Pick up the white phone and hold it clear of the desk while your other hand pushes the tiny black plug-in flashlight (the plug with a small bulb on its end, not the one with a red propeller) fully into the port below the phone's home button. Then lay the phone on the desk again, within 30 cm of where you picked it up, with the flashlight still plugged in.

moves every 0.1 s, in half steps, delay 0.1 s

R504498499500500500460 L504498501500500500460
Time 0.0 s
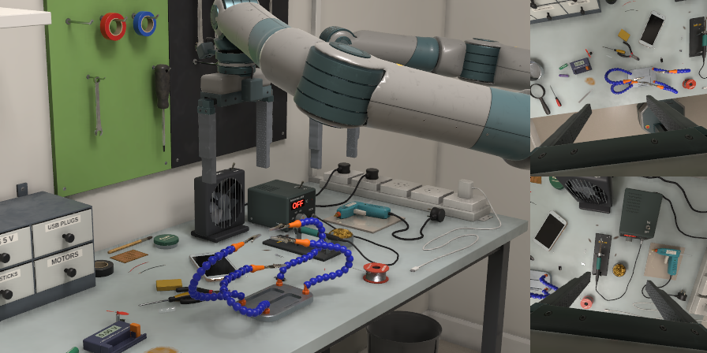C515 R544619743500600500564500577128e628563755 L492595623500600500564500577128e529543548

R497504495501492504460 L507498510507494496460
R488512490501480511460 L512500524519484491460
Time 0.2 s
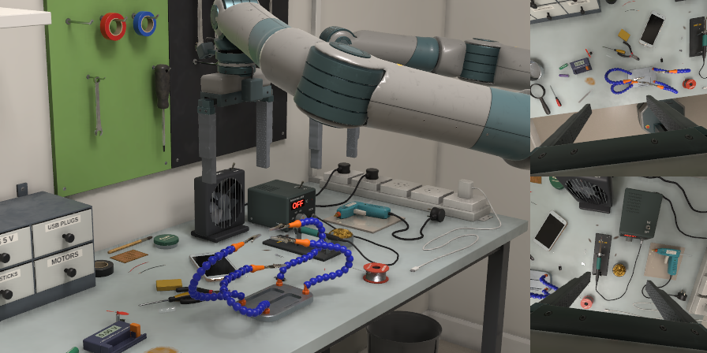C515 R544619743500600500564500577098e628563755 L492595624501600501564499577098e529543548

R476526483501464519460 L521498545535466481460
R464536473501448525460 L528496564548450470460
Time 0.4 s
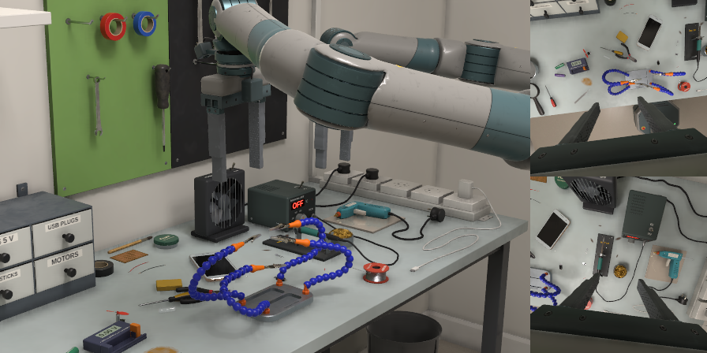C515 R542620742497600500560501580073e628563755 L493595626503600505561494579074e529543548

R456544465502436532471 L533486582559436459471
R451548459503430534500 L537474591564428449500
